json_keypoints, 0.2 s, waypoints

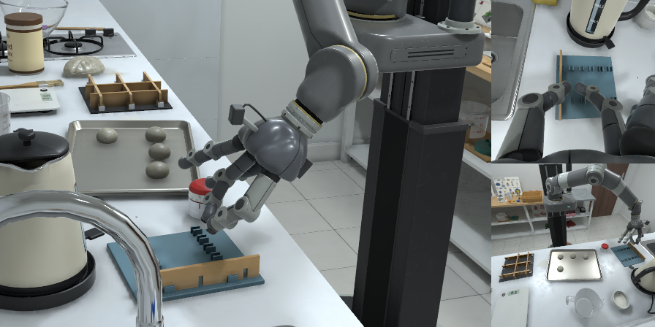R 611 523 109, 64 -9 -76, -6 -100 6, 5, tips 0 -15 176, 30 125 157, 0 13 178, -30 125 157. Camera 1006 1550 643, -36 -85 -38, -93 38 4
{"arm": {"points": [533.6, 533.0, 200.2, 611.7, 535.2, 108.2, 610.2, 510.1, 109.8], "thumb": [0.0, -15.4, 176.1], "index": [30.3, 124.7, 156.6], "middle": [0.0, 13.1, 177.9], "ring": [-30.3, 124.5, 157.0]}}

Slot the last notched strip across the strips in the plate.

{"arm": {"points": [532.4, 555.7, 175.9, 611.6, 559.0, 84.9, 610.3, 533.7, 86.5], "thumb": [0.0, -15.3, 176.1], "index": [30.3, 124.8, 156.5], "middle": [0.0, 13.2, 178.2], "ring": [-30.3, 125.2, 157.0]}}
